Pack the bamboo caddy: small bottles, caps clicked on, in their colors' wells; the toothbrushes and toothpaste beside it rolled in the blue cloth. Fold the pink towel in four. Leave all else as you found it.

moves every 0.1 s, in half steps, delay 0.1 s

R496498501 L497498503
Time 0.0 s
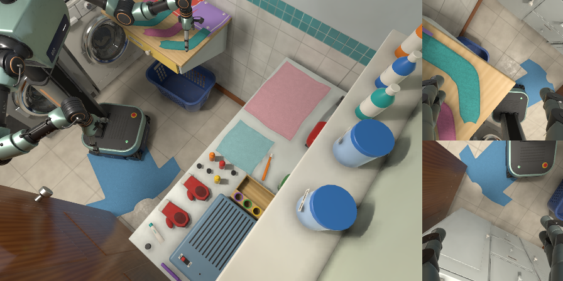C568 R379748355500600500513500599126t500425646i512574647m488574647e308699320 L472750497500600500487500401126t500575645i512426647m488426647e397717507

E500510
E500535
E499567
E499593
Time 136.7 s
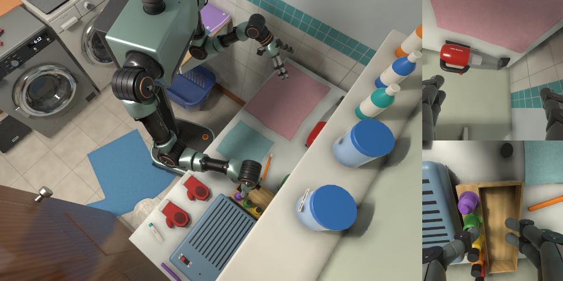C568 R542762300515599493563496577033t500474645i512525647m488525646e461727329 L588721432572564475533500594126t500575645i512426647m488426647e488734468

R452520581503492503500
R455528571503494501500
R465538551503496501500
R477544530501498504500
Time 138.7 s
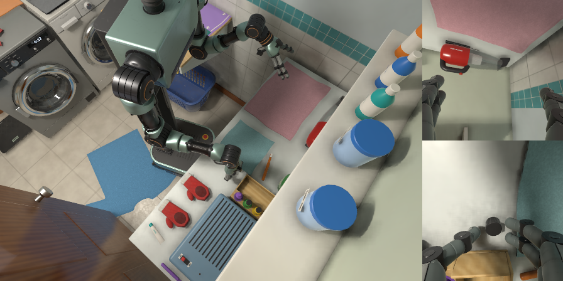C568 R528786322513599496559496581033t500474645i512525647m488525646e445734351 L588721432572564475533500594126t500575645i512426647m488426647e488734468

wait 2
R497502499
R497508499
R498510501
R498510501500502500500
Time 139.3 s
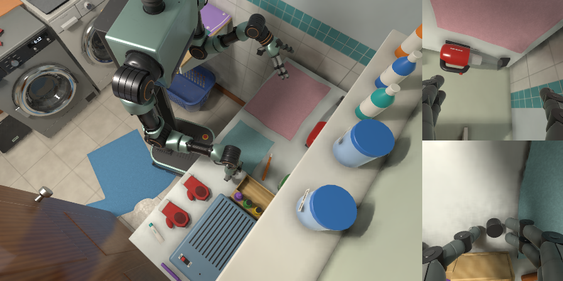C568 R528787322512599496559496581033t500474645i512525647m488525646e445734350 L588721432572564475533500594126t500575645i512426647m488426647e488734468

R498506501
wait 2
Rt500502500i500498500m500498500
Rt500504500i500495500m500496500
Rm500496500
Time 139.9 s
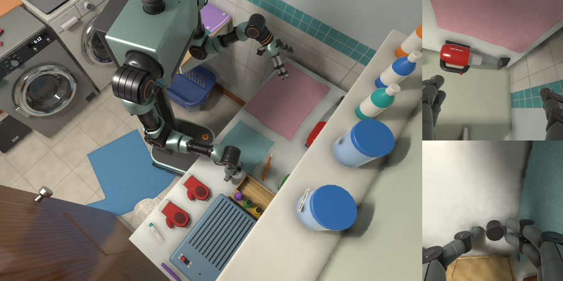C568 R528788322512599496560496580032t500475645i512524647m488524646e445734350 L588721432572564475533500594126t500575645i512426647m488426647e488734468

Rt500504500i500495500m500496500
Rt500504500i500495500m500496500
Rt500504500i500495500m500496500
Rt500504500i500495500m500496500
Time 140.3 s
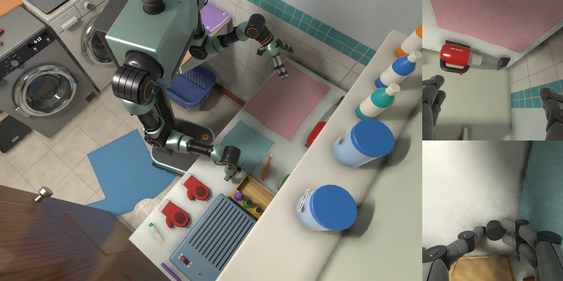C568 R528788322512599496560496580022t500480645i512519647m488519646e445734350 L588721432572564475533500594126t500575645i512426647m488426647e488734468

Rt500504500i500495500m500496500
Rt500499500i500498500m500496500
Rt500501500m500499500
Rt500509497i500493497m500494498
Rt500517493i500488495m500490496
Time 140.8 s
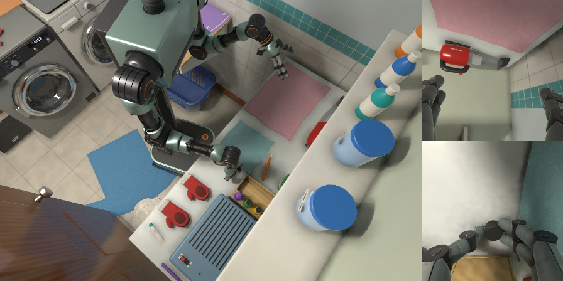C568 R528788322512599496560496580018t500481646i512516647m488516647e445734350 L588721432572564475533500594126t500575645i512426647m488426647e488734468

Rt500520491i500485494m500487494
Rt500518492
Ri500484494m500487495
hold
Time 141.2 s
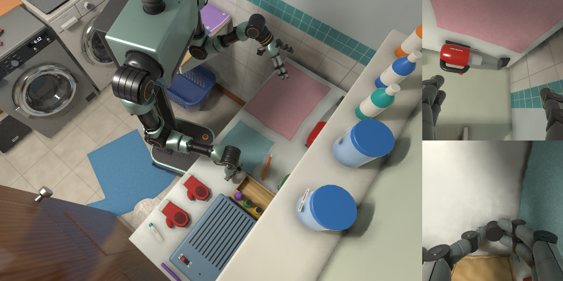C568 R528788322512599496560496580014t500484644i512515646m488515646e445734350 L588721432572564475533500594126t500575645i512426647m488426647e488734468

hold
R498478501
R500456500500498500500
R502440499
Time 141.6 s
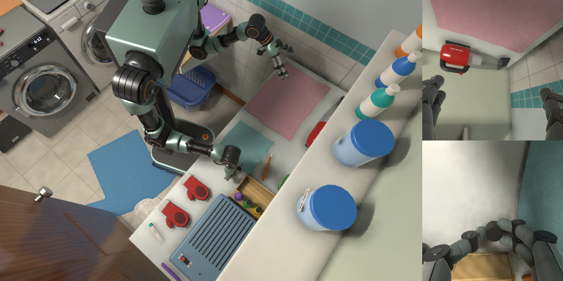C568 R528786322512599496560496580013t500484645i512515646m488515646e445734350 L588721432572564475533500594126t500575645i512426647m488426647e488734468

R502430495
R502422482
R503420467501502502500
R503440450501504502500
